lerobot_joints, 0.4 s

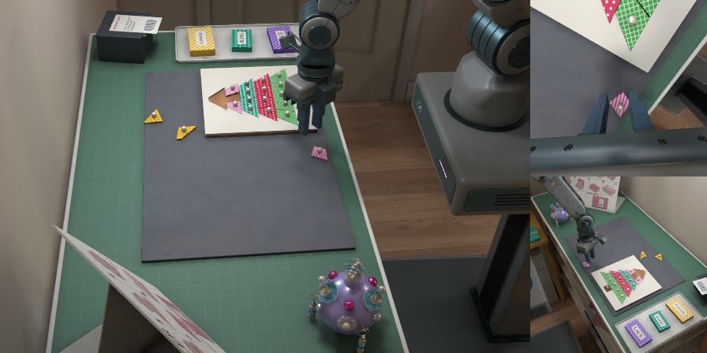R joints -16 21 -14 134 11 26 47, 413 22 64, 0 -1 -100, -80 -60 0, 25. Torso joints 546. Camera 600 1119 924, -7 -74 -67, -100 7 3
{"j1.pos": -16.4, "j2.pos": 21.2, "j3.pos": -14.2, "j4.pos": 134.0, "j5.pos": 10.8, "j6.pos": 25.8, "j7.pos": 46.8, "grip.pos": 23, "t1.pos": 546.4}

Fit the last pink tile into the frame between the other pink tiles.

{"j1.pos": -21.5, "j2.pos": 21.1, "j3.pos": -14.7, "j4.pos": 136.9, "j5.pos": 12.3, "j6.pos": 23.4, "j7.pos": 54.6, "grip.pos": 23, "t1.pos": 546.4}
